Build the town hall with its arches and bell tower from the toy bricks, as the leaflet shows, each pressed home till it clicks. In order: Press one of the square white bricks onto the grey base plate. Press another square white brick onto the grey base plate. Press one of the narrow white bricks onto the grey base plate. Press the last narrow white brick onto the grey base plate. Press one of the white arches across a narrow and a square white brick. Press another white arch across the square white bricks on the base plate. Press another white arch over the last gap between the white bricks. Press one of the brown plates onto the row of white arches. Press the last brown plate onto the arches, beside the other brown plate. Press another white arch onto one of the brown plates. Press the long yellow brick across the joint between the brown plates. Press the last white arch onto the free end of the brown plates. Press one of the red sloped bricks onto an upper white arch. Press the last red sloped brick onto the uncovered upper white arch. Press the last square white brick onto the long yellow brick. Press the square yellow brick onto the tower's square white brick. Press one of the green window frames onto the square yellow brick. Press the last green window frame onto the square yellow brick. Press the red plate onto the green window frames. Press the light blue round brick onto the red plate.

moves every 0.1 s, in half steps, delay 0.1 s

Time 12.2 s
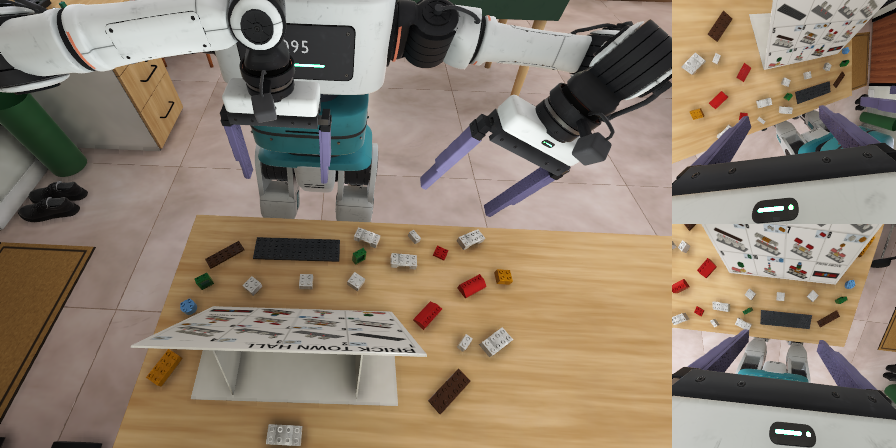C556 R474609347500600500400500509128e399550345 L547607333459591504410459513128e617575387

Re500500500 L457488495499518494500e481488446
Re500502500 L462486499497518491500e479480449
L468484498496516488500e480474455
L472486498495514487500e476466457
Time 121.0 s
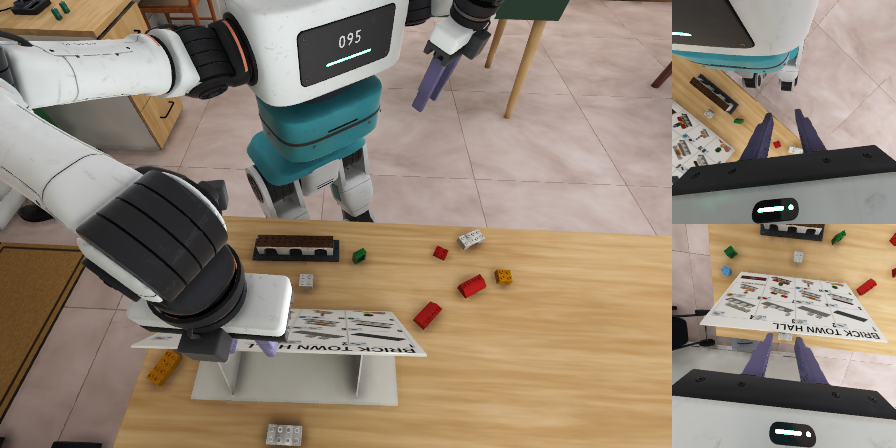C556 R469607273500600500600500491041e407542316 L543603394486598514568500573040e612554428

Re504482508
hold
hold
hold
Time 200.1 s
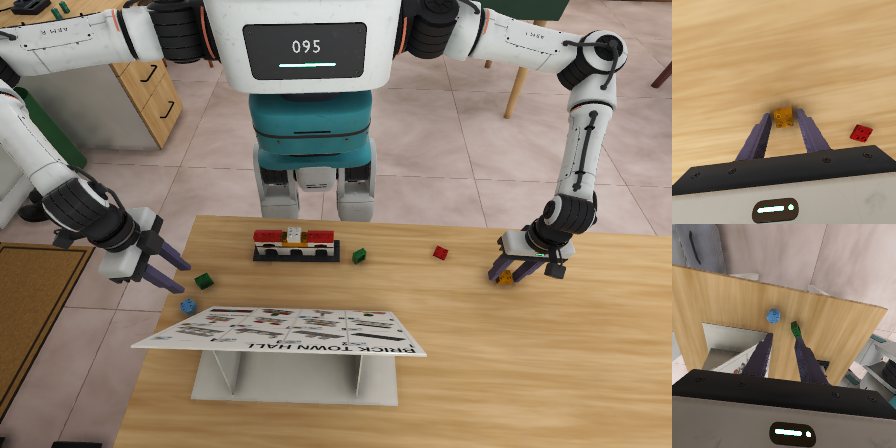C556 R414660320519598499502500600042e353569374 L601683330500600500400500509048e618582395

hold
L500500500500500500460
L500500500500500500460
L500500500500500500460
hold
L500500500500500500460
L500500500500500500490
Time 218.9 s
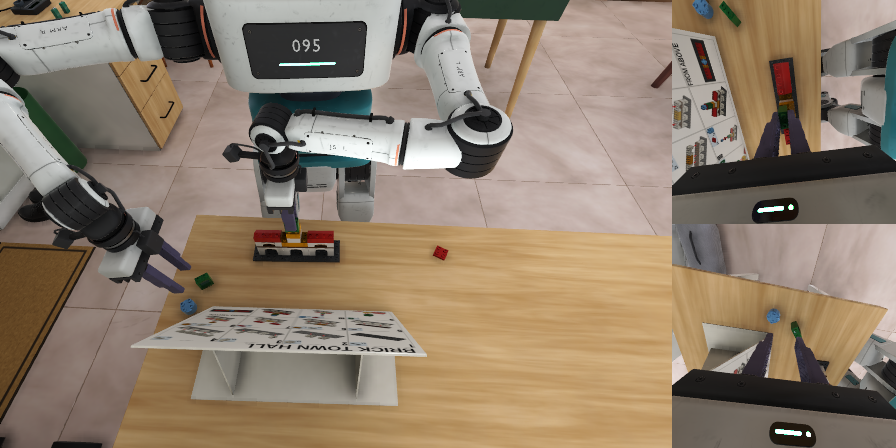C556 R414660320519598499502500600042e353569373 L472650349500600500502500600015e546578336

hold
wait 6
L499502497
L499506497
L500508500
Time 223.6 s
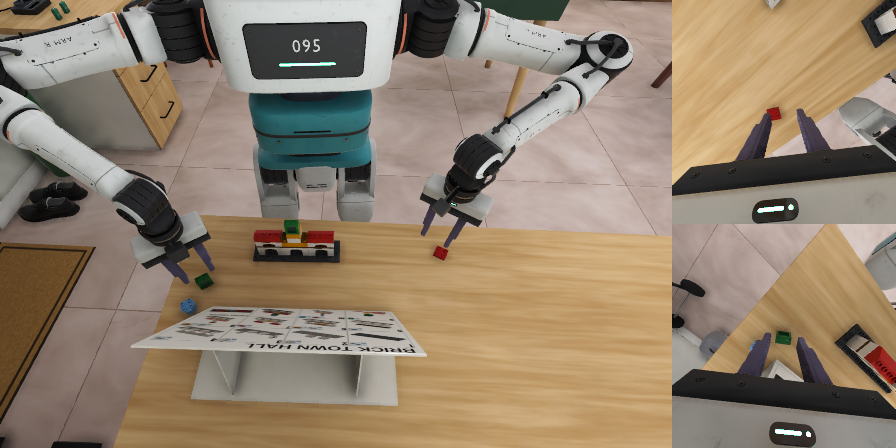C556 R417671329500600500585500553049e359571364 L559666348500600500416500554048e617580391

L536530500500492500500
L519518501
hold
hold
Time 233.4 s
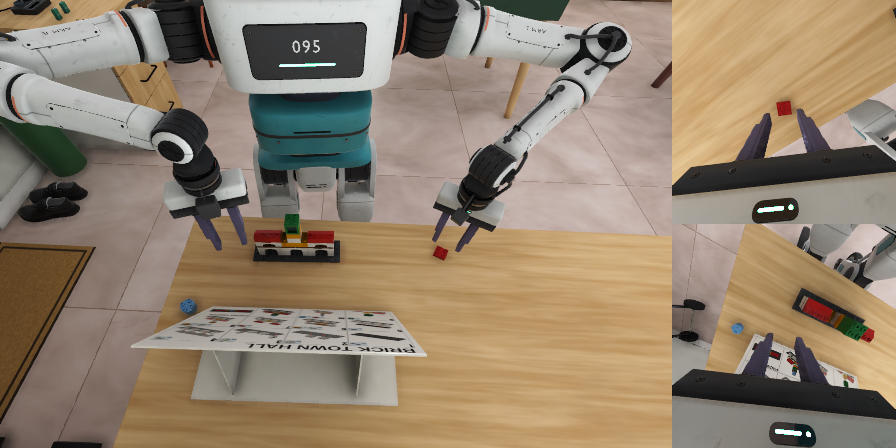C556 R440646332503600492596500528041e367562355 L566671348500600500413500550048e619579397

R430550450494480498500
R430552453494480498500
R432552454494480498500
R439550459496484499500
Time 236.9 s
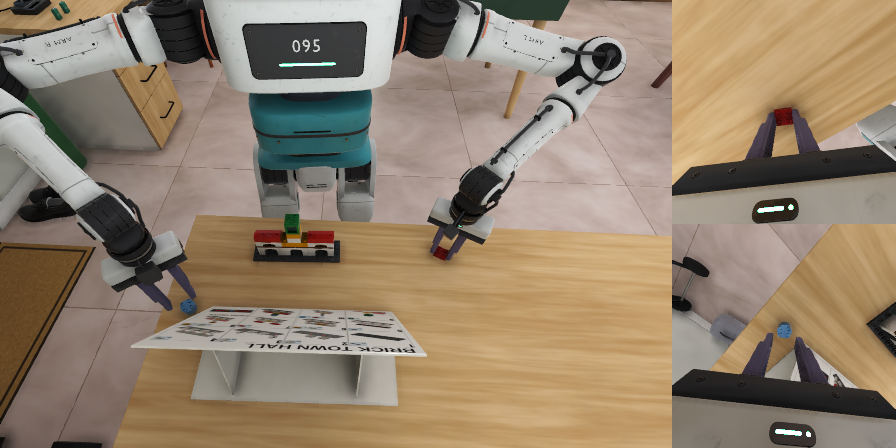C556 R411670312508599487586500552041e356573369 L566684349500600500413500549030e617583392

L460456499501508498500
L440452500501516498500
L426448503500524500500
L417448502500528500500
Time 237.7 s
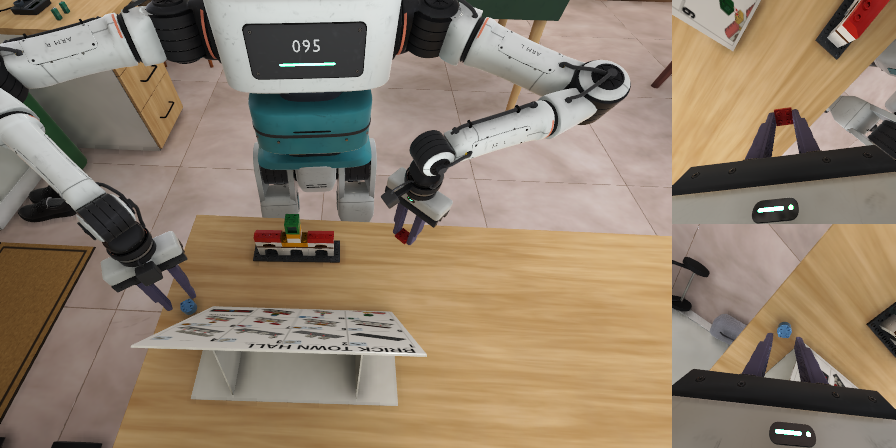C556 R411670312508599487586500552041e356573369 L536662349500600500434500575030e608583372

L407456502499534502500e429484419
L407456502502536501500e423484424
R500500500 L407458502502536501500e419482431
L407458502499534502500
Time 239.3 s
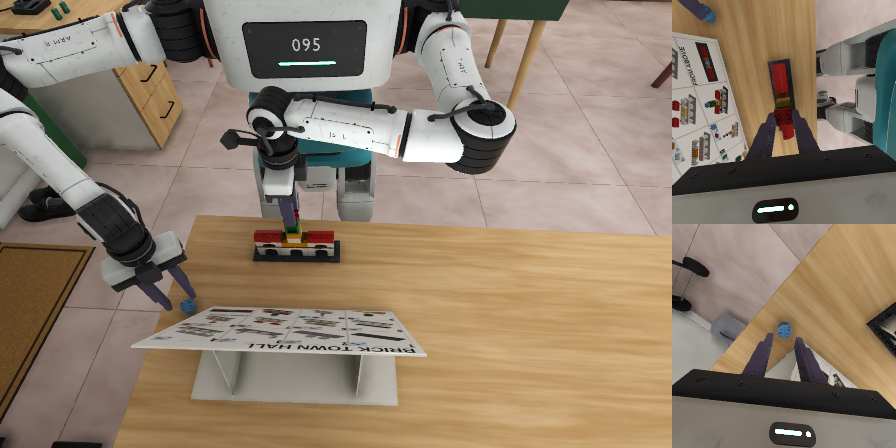C556 R411670312508599487586500552041e356573369 L472645351500600500503500600030e546576336

Re500496500 L500504500e503504499
hold
L502500501
hold
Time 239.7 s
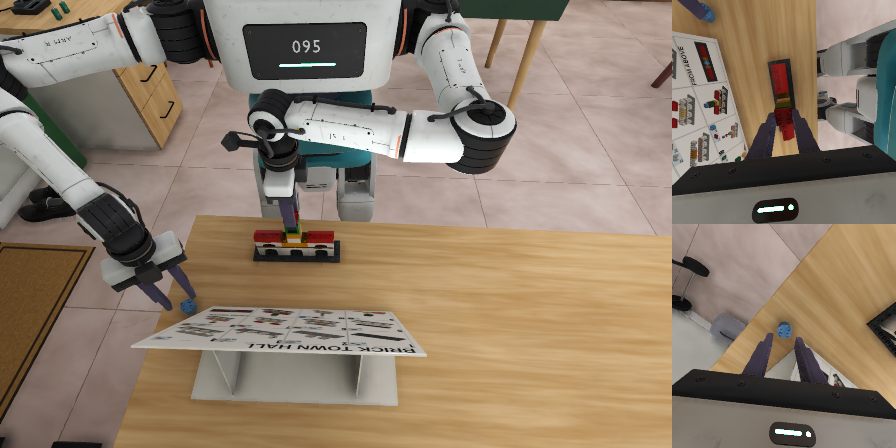C556 R411670312508599487586500552041e356573369 L472645351500600500503500600030e546576336

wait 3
L500502500
L500504500
L500506500
L500506500
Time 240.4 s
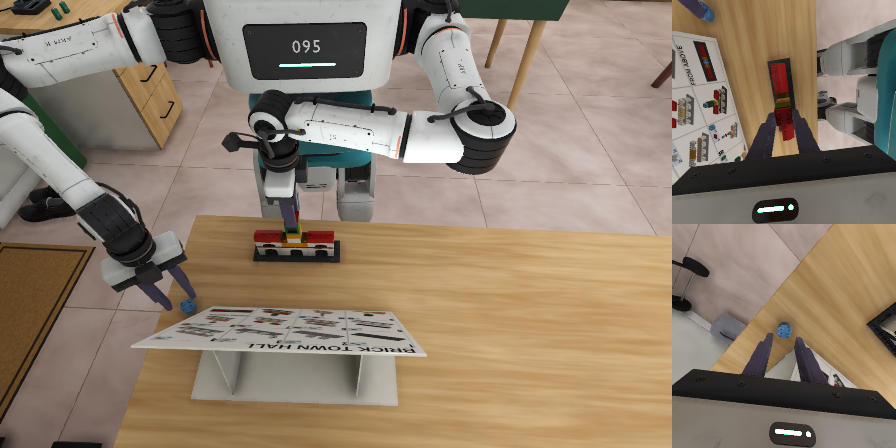C556 R411670312508599487586500552041e356573369 L472646351500600500503500600030e546576336

L500506500
L500510500
L500516500
L500520500
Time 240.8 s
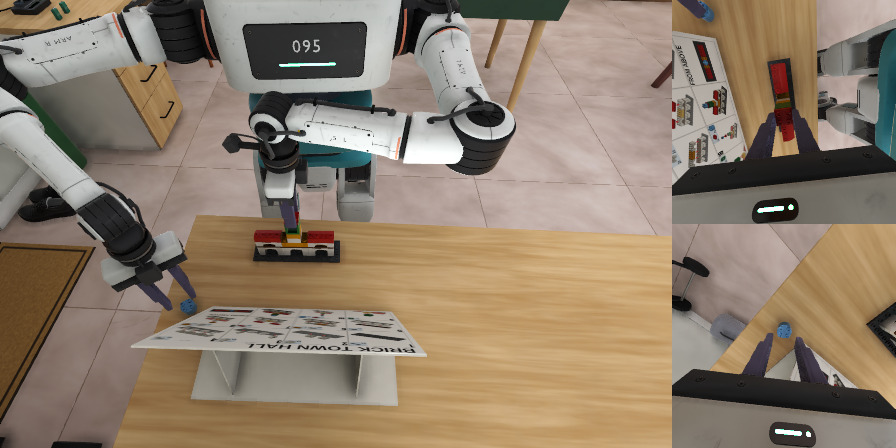C556 R411670312508599487586500552041e356573369 L472647351500600500503500600030e546576336

L500516500
hold
L500510500
L500504500
L500502500
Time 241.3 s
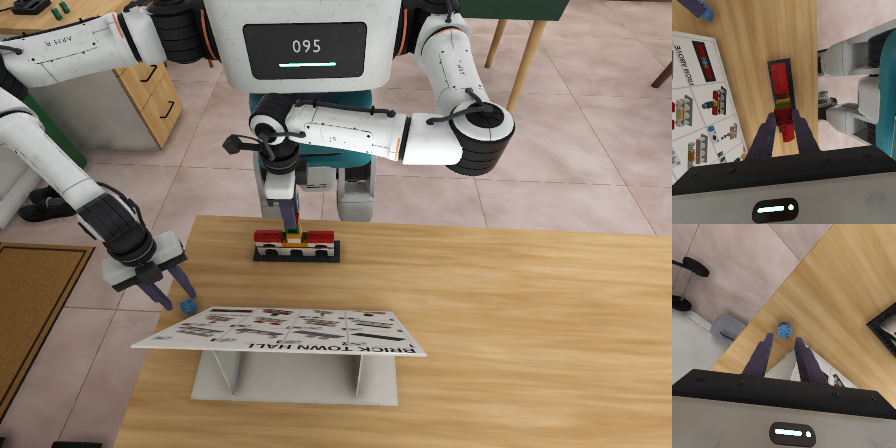C556 R411671312508599487586500552041e356573369 L472647351500600500503500600030e546577336

hold
hold
L500502500500500500510
hold
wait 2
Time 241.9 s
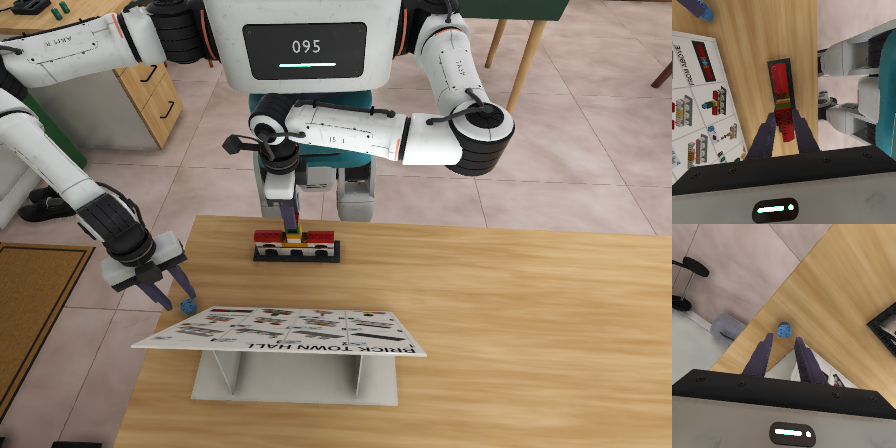C556 R411670312508599487586500552041e356573369 L472647351500600500503500600032e546577336

hold
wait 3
R500500500500498500507 L510482499
L522462500500502500500
L538450497500512500500
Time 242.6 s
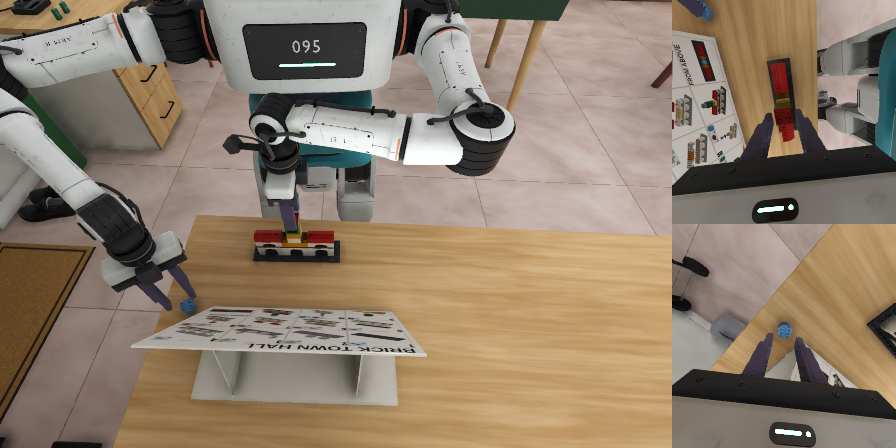C556 R411670312508599487585500552041e356573369 L473646351500600500503500600040e547576336

L555444496501522498500
L570440496501530498500
L580438499500536500500
L586438498500540500500
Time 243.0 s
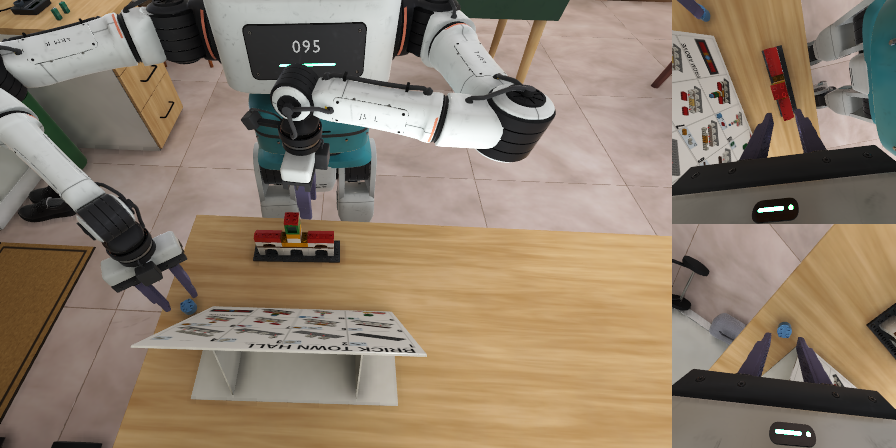C556 R411670312508599487585500553048e356573369 L484634350500600500518500598040e558570338

L587440496501542498500
L587440496501544498500
L587440496501546498500e579476544
L589442497501546498500e579460555
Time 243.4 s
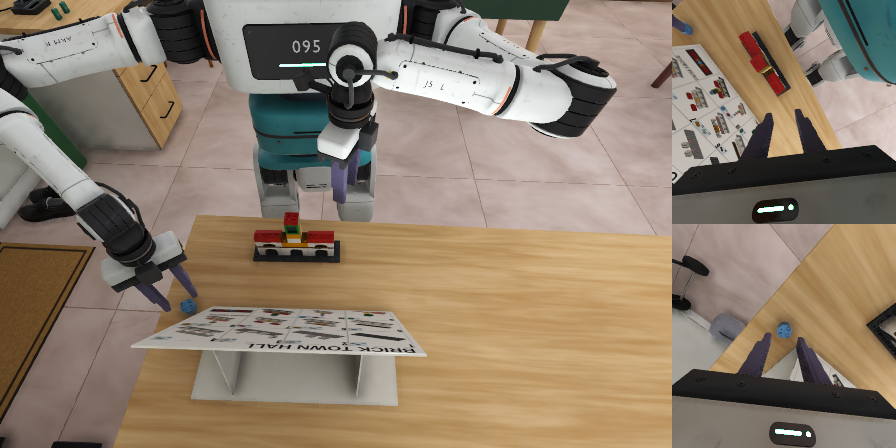C556 R411670312508599487585500553048e356573369 L503620349499600500548501588040e578566345

L589444497501546498500e579464562
L590446495501546498500e572470568
L590448495499546497500e571472574
L592450496501544498500e561480575
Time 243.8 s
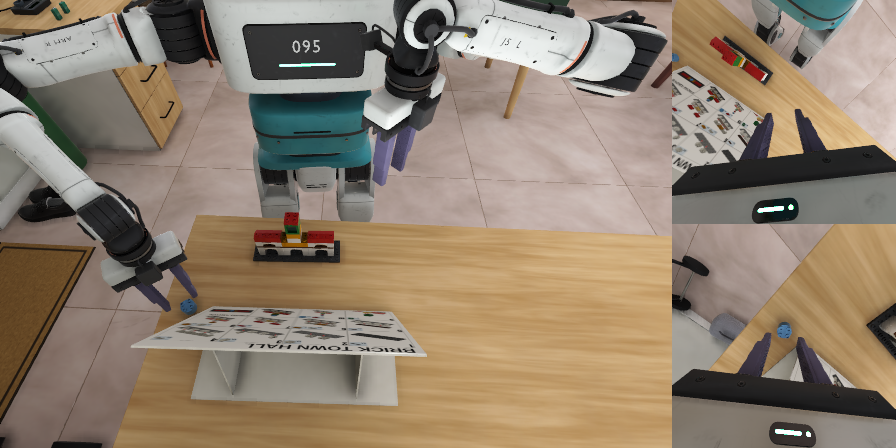C556 R411670312508599487585500553048e356573369 L523607348499600500575500566040e596558359

L594452496501544498500e555490576
L597460495500542500500e550500577
L597470495498540499500e544514571
L590494495499536497500e536528558
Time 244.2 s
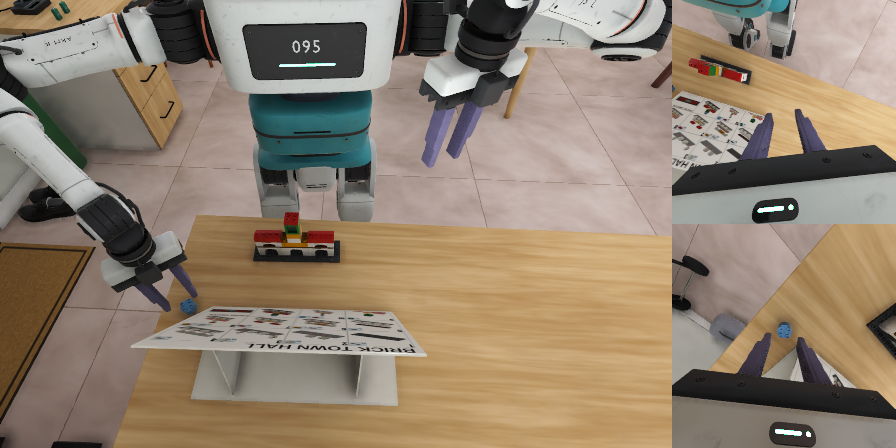C556 R411670312508599487585500553048e356573369 L544597348499600500593501538040e609556376

L575520495501530498500e527532549
L547536495501520498500e519524537
L520540499499510497500e512518522
L504526501499504497500
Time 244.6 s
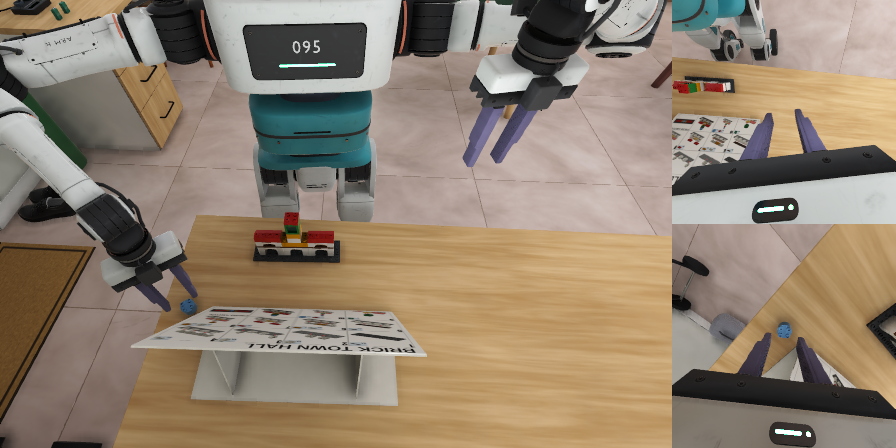C556 R411670312508599487585500553048e356573369 L560599347499600500599501516040e616562388

hold
L500500500
hold
R500502500
R500516500
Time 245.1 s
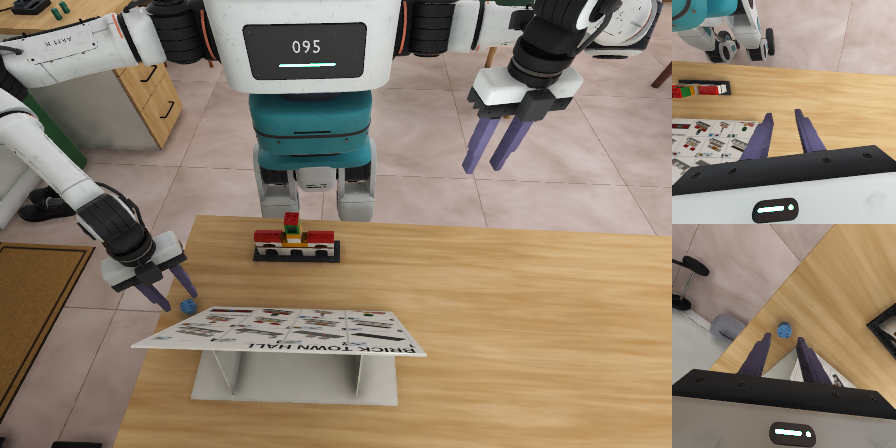C556 R411670312508599487585500553048e356573369 L561603347500600500599500515040e616564389

R500532500
R500542500
R500544500
R499536502
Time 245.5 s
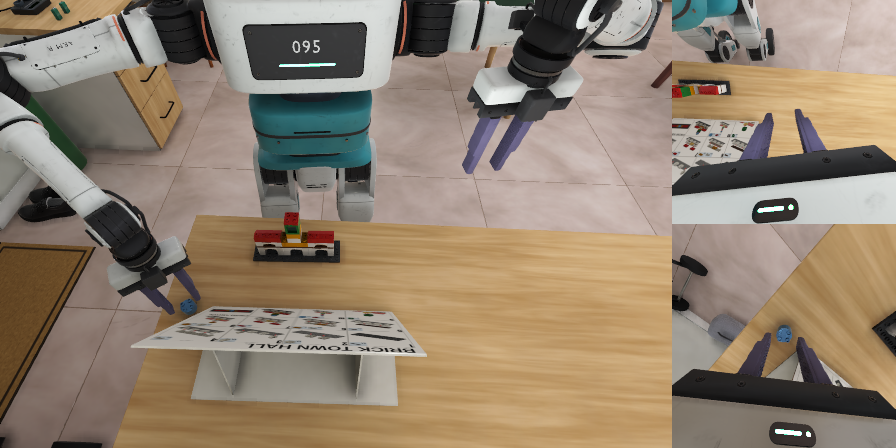C556 R411676312508599487585500553048e357575367 L561603347500600500599500515040e616564389

R499524502
R502512501
hold
hold
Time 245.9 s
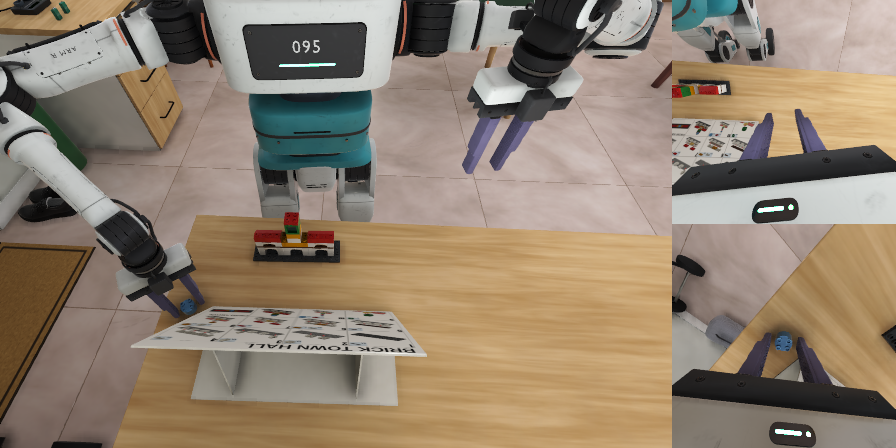C556 R411682313508599487585500553048e358577365 L561603347500600500599500515040e616564389

R498500499500500500460
R498500499500500500460
R500500500500500500460
hold
R500500500500500500467
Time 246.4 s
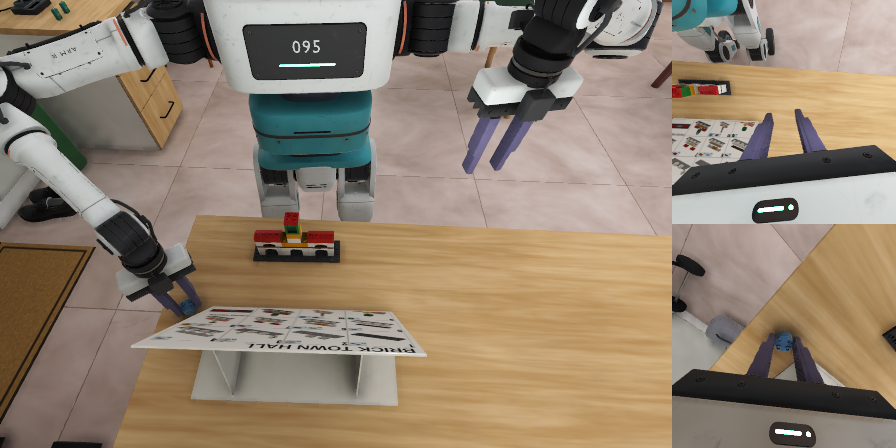C556 R411682312508599487585500553031e358577365 L561603347500600500599500515040e616564389

hold
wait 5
R503482502
R510462507
R523448513500492500500
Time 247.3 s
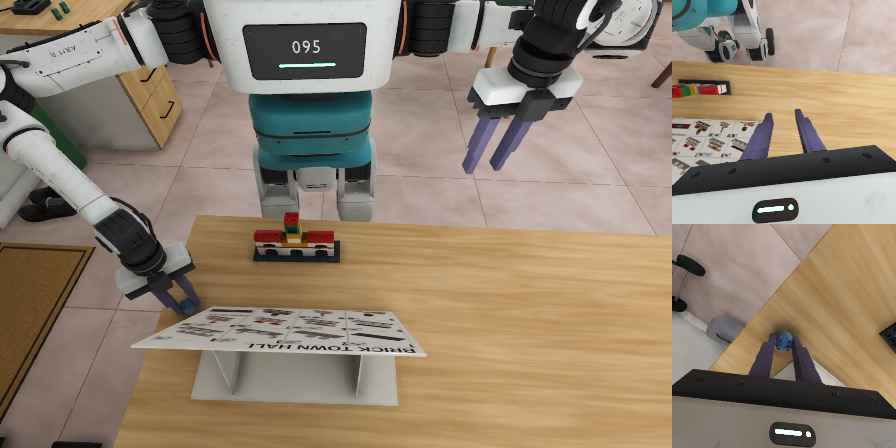C556 R411680313508599487585500553030e358577366 L561603347500600500599500515040e616564389

R534440521500482500500e497476505 Le500500500
R548436530500476500500e499470502
R558438536503470499500
R565440539503466499500
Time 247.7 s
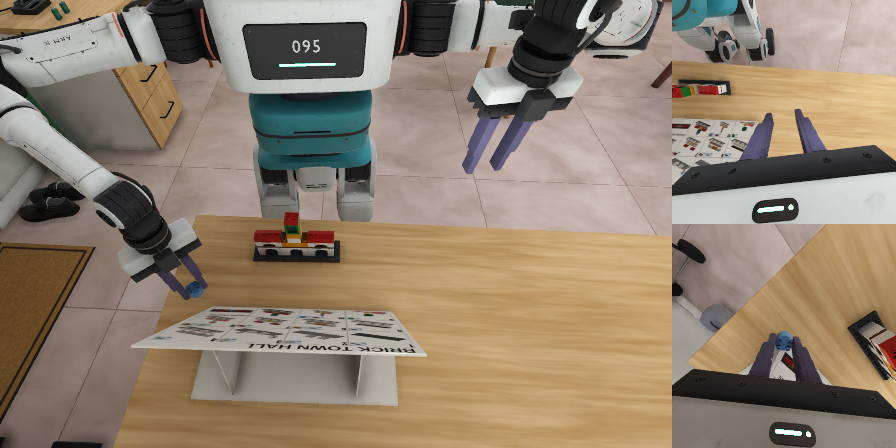C556 R420666318510599487577501564030e357572367 L561603347500600500599500515040e616563389

R567444540500466500500
R569448544500466500500
R571448545501464498500
R572450544501462498500
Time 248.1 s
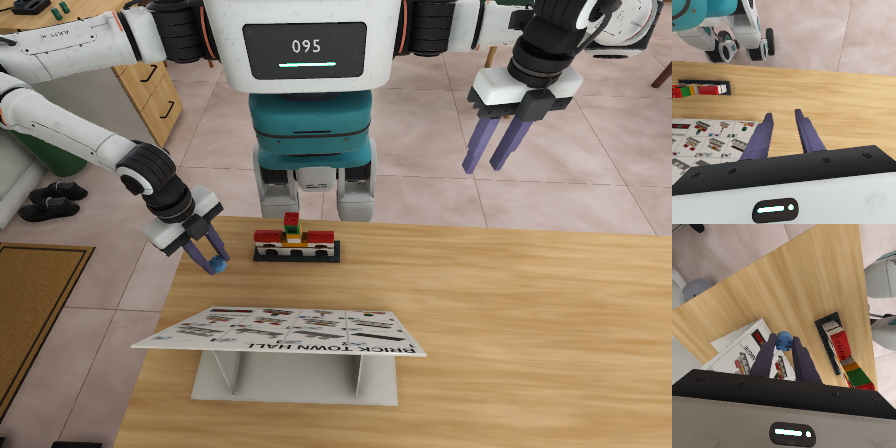C556 R435654328512599491557501582030e360567363 L561603347500600500599500515040e616563389

R572454544502462501500e538468458
R571456545502464501500e546466456
R572456546501466498500e548466460
R575460546501466498500e555468457
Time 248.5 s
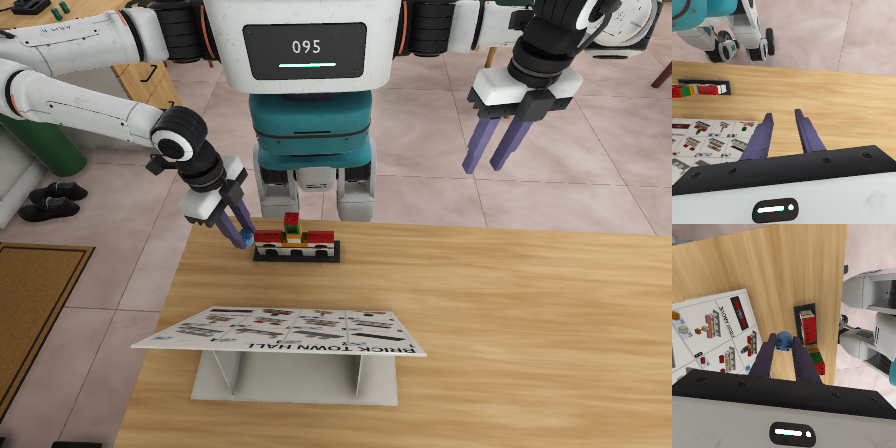C556 R451643337514599495532501595030e368561355 L561603347500600500599500515040e616564389

R575464546501466498500
R572476544501472498500
R563490540501478498500
R544510527501484498500
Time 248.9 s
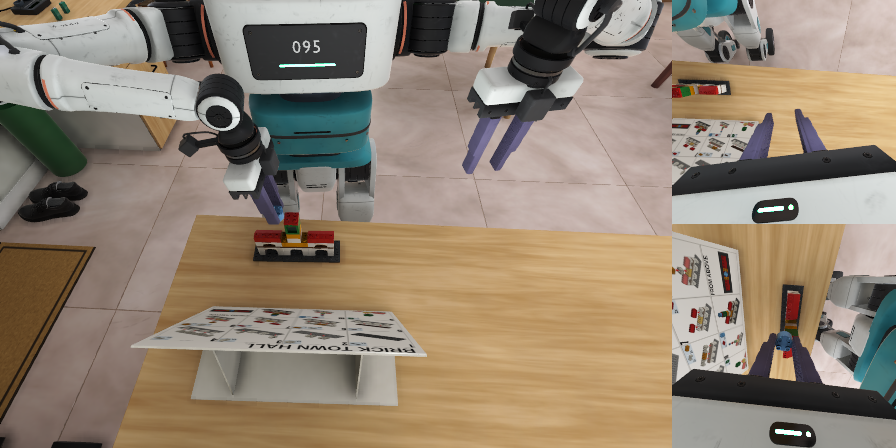C556 R467637347515599498509500600030e382555345 L561603347500600500599500515040e616564389

R526524515501492498500
R510524507
R503516502
R500512500
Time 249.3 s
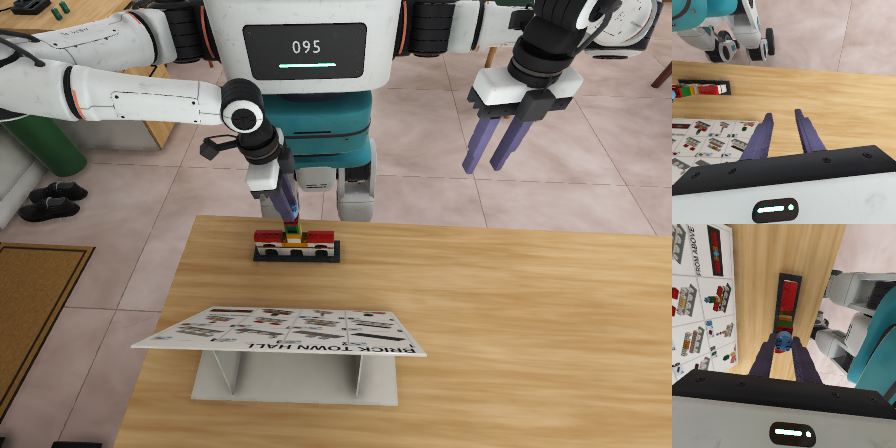C556 R472641351516599500503500600030e389556340 L561603347500600500599500515040e616564389

R500508500
hold
hold
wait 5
R499502497500496500500
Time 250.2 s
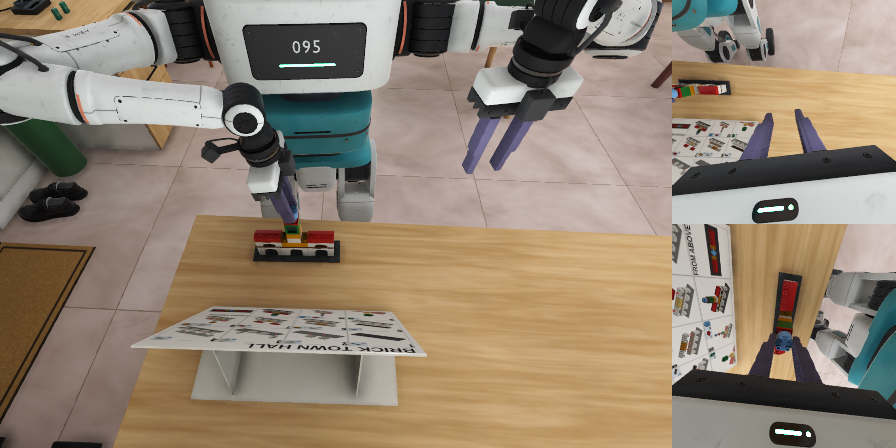C556 R472642351516599500503500600030e390557340 L561603347500600500599500515040e616564389

R499504497
R500506500500498500500
R500506500
R500508500
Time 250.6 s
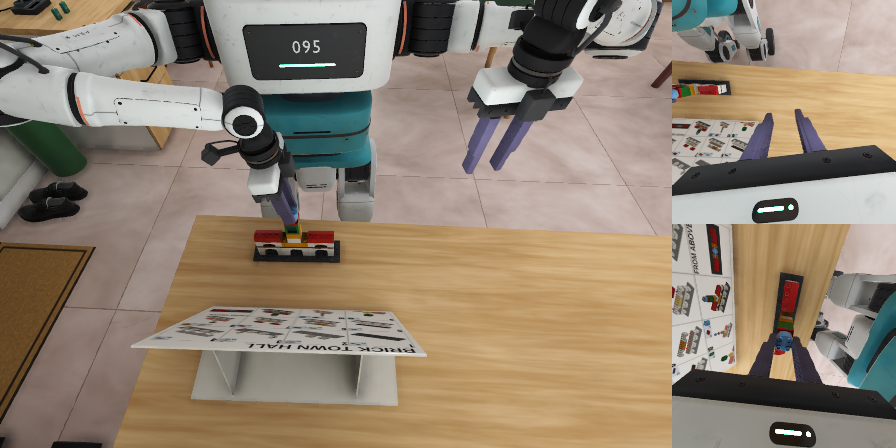C556 R472643350516599500501500600030e389558340 L561603347500600500599500515040e616564389

R500510500
R502516501
R502520501
R500516500
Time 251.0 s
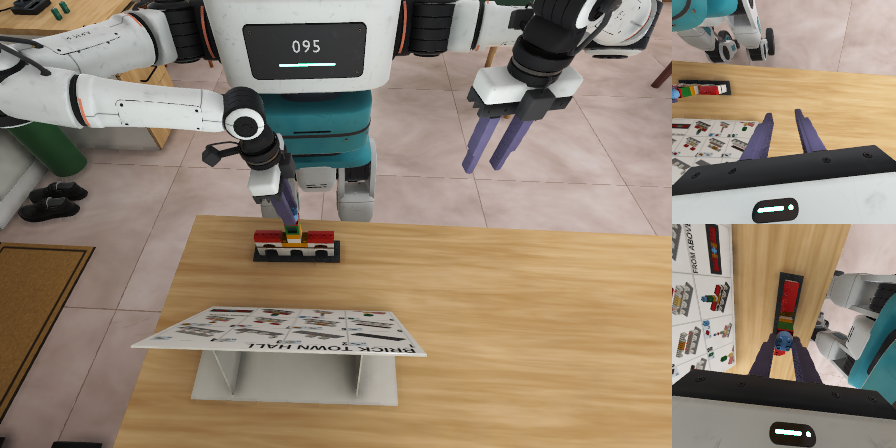C556 R472644350516599500501500600031e390558340 L561603347500600500599500515040e616564389

R500514500
R500510500
R499504502
R499502502
hold
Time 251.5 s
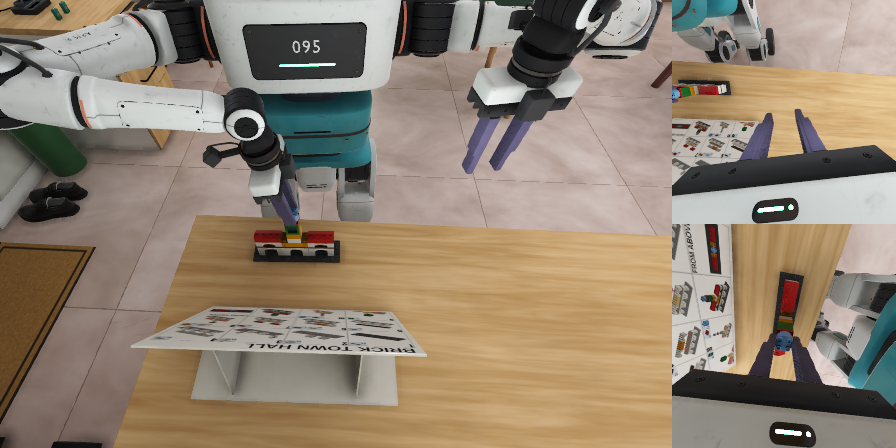C556 R472644350516599500501500600030e390558340 L561603347500600500599500515040e616564389

hold
R500502500500500500511
hold
hold
hold
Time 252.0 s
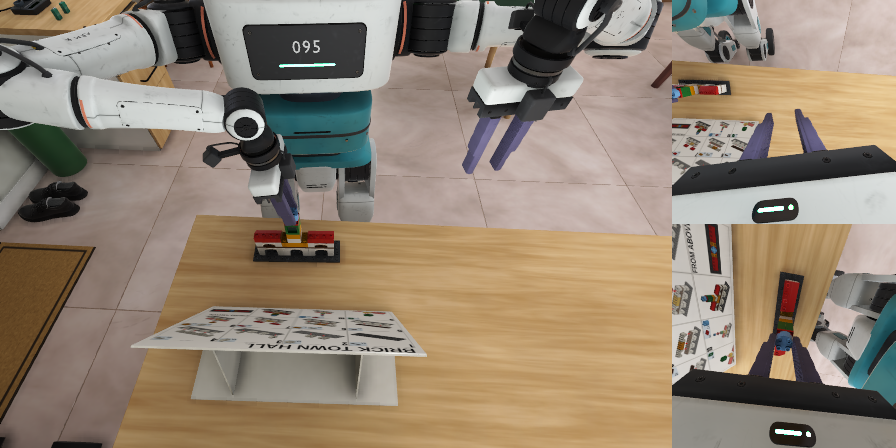C556 R472644350516599500501500600038e390558340 L561603347500600500599500515040e616564389

hold
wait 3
R491482499
R481462497500502500500e475474519
R464448493500518500500 L500500500
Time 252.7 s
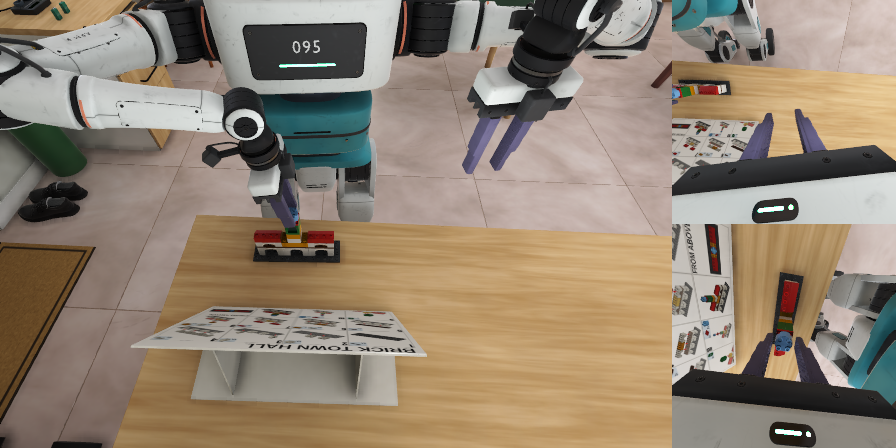C556 R472643350516599500501500600041e389558340 L561603347500600500599500515040e616564389

R447440489500536500500
R430438486500550500500
R420438483501560498500
R416440482501564498500
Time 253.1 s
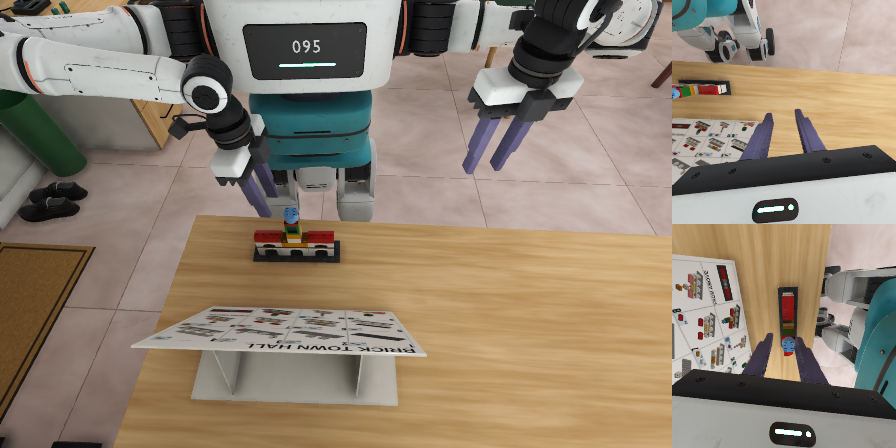C556 R460630348516599495525500597041e375552351 L561603347500600500599500515040e616564389

R416442482500566500500
R416444482499568502500e442496579
R413446482499568502500
R410446483499566502500
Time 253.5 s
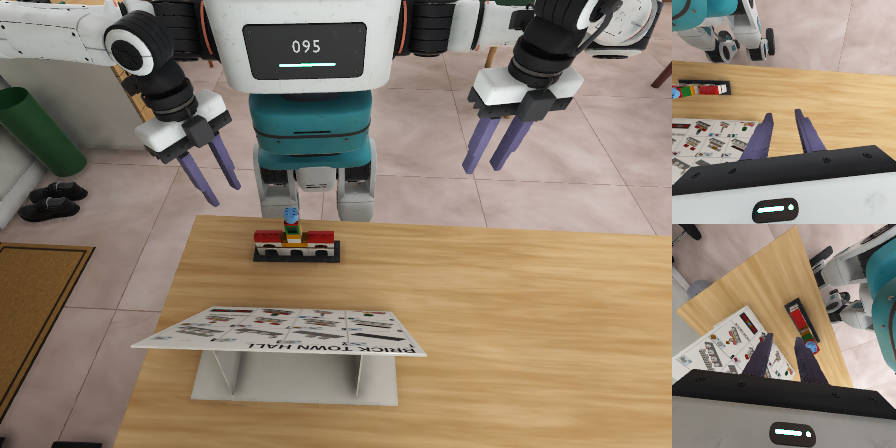C556 R442617344514598488569500572041e359552369 L561603347500600500599500515040e616564389

R407448481497564501500
R411454481497558501500
R422462484499548502500
R437478486501532503500
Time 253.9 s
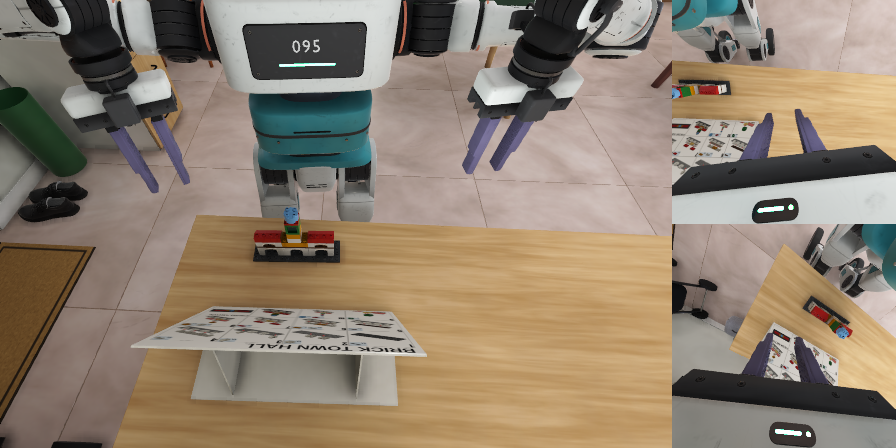C556 R422605340507598481595499532041e351557384 L561603347500600500599500515040e616564389

R453494490501518503500
R475500495
hold
R499500497500500500500
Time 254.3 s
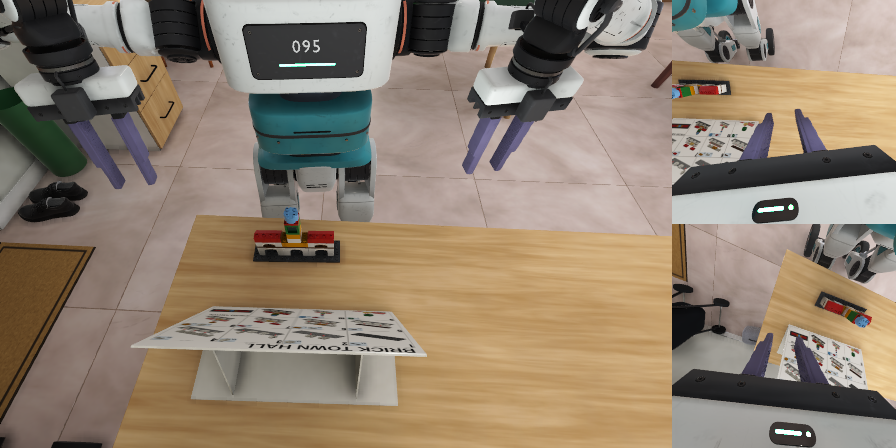C556 R412603339504598480599500517041e349561389 L561603347500600500599500515040e616564389

hold
hold
hold
hold
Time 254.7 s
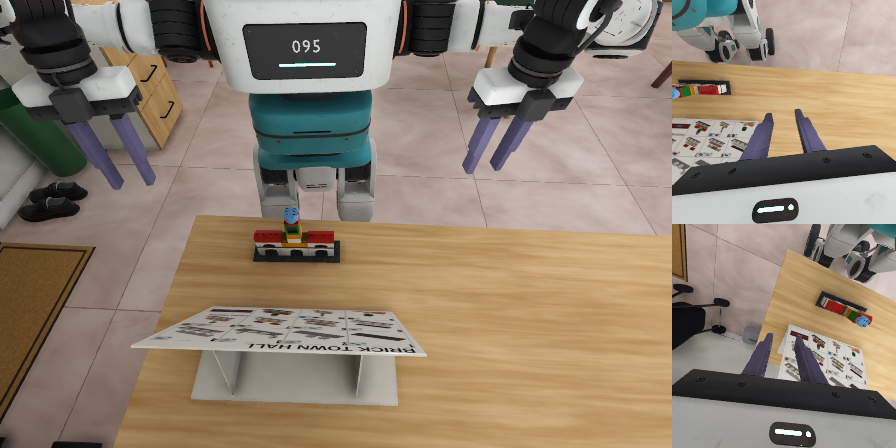C556 R411602338504598480599500517041e349561389 L561603347500600500599500515040e616564389

hold
hold
hold
hold
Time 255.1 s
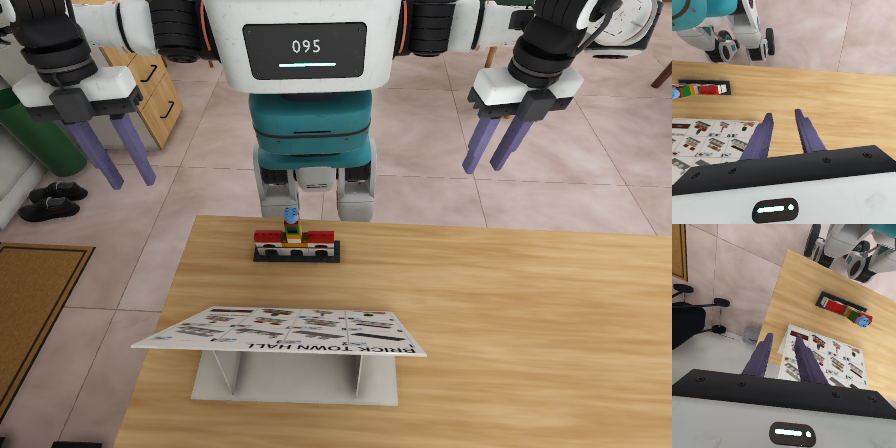C556 R411603338504598480599500517041e349561389 L561603347500600500599500515040e616564389

hold
hold
hold
hold
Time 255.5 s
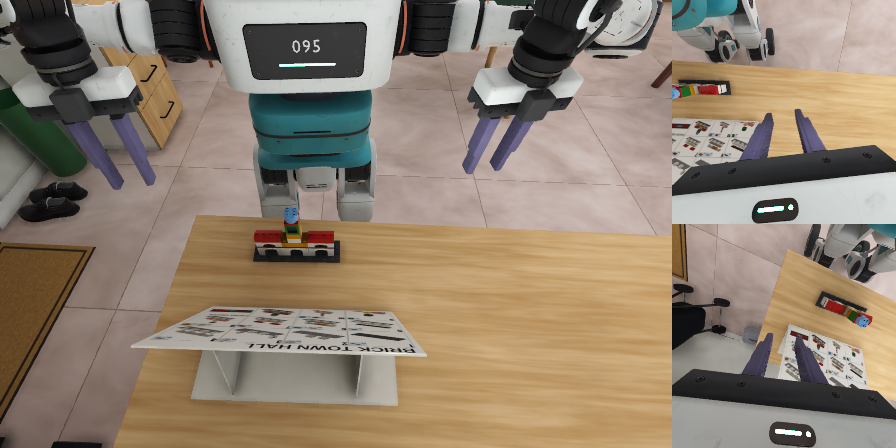C556 R411603338503598480599500517041e349561389 L561603347500600500599500515040e616564389

done
